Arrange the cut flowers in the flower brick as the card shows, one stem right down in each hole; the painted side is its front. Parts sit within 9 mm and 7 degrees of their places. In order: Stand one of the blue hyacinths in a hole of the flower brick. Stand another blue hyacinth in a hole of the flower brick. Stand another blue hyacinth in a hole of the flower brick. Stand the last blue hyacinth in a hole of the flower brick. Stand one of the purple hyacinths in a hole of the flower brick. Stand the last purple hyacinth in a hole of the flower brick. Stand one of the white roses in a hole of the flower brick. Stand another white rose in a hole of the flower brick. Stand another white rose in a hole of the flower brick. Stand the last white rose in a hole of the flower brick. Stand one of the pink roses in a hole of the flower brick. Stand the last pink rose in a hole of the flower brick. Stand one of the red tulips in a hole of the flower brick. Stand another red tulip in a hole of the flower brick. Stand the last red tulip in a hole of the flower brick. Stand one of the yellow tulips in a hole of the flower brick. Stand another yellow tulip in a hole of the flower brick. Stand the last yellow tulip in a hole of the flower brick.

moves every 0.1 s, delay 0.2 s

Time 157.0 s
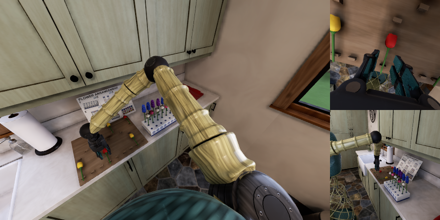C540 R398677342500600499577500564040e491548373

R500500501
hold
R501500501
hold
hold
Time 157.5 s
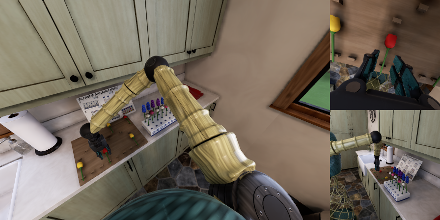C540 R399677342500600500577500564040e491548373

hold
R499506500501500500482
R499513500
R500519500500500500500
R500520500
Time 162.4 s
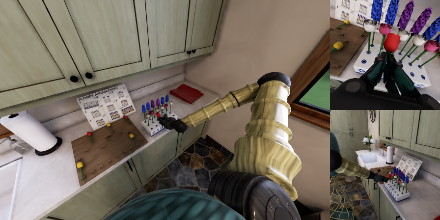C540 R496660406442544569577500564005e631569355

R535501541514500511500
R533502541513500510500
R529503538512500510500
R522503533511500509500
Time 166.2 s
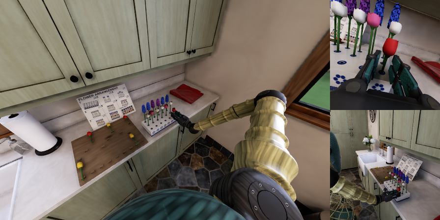C540 R522674435436500577577500564032e631582356

R501495458497500497500
R485493456496500496500
R469492459495499495503
R459493464494499495500
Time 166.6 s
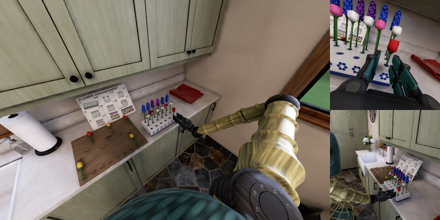C540 R522672419437506577577500564032e639584347

R455493468493500495500
R454494470493500494500
R453495473493499494505
R451496476492499494500
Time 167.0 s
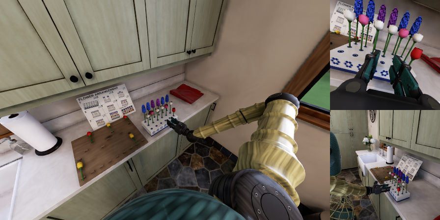C540 R507669406437517576577500564035e632580355

R450497480492500493500
R449498483491500492500
R449499485491500492500
R450499487491500493500e436477529
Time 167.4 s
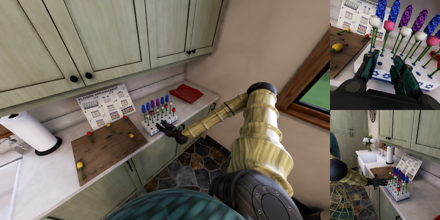C540 R485668396439532573577500564040e609572371

R451500489491500492500e434474525
R451501491490500492500e435473520
R450501493490500492500
R451502494490500491500
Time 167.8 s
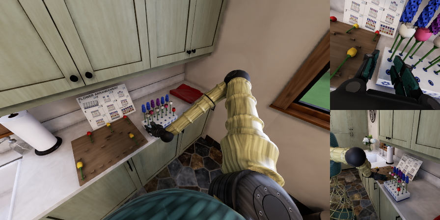C540 R464668391444548567577500564040e581562382

R451503494490500491500
R451503495490500492500
R451502496490500492500
R451502497489500491500
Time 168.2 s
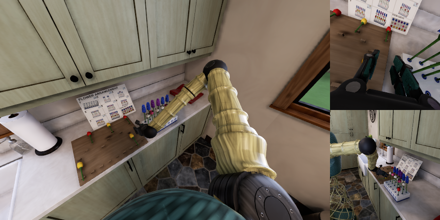C540 R440670388452566558577500564040e553552386

R451503496489500491500
R451502495490500492500e436476486
R451502496490500492500e437478483
R451502496490500491500e439484481
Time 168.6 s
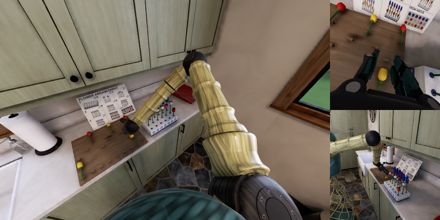C540 R421672387460578548577500564040e525542382

R451502496490500491500
R452502496490500492500
R452503496490500492500
R452503496489500492500
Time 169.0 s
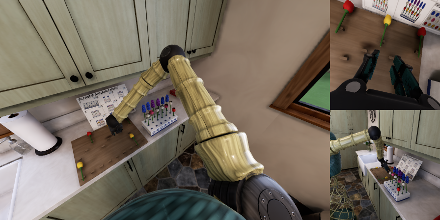C540 R399673385471589535577499564040e500538374

R451503496489500492500
R451504496490500492500
R451504495490500492500
R451503495491500492500
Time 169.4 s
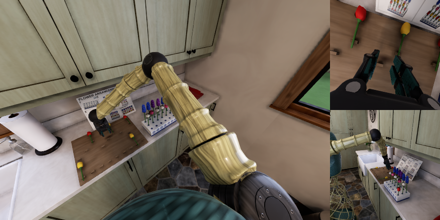C540 R378674384483596520577500564040e484551370

R454503495491500493500
R458503495492500494500
R467502497494500495500
R478501498496500497500
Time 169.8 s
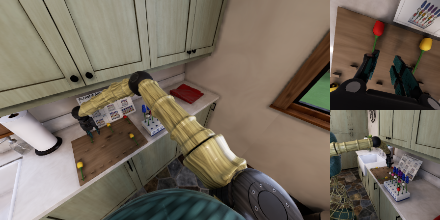C540 R357676382495600505577500564040e466569362

R489500499
R497500500500500500500
hold
hold
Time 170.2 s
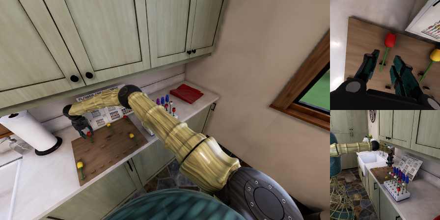C540 R349676381500600500577500564040e459576357

hold
R500508500500500500482
R500516500
R500522500
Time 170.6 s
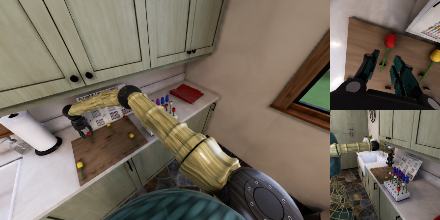C540 R349677381500600500577500564040e459577357

R500523500
R501519500
R501513500
R501506500
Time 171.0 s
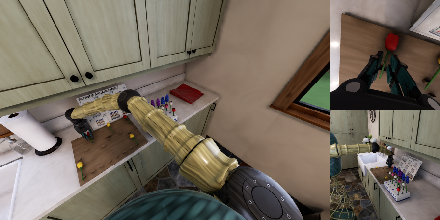C540 R349687381500600499577500564022e458583356

hold
hold
R500499500501500500478
hold
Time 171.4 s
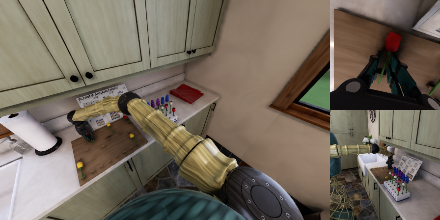C540 R349689381500600500577500564022e457584356

R500500500500500500500
hold
hold
R500497500
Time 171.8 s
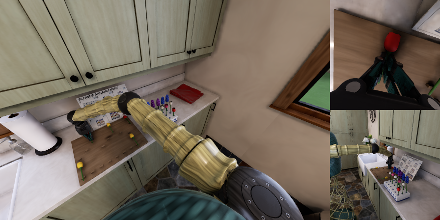C540 R349688381500600500577500564005e457584356

R500493500501500501500
R500482499506500505500
R501472498511500509500
R502468498513500511500
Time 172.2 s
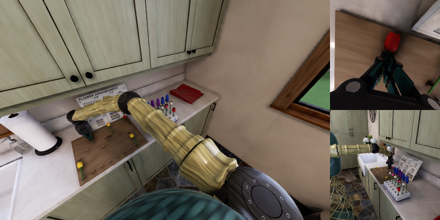C540 R349686381498600502577500564005e460579358

R503473497512500510500
R501485498507500506500
hold
hold
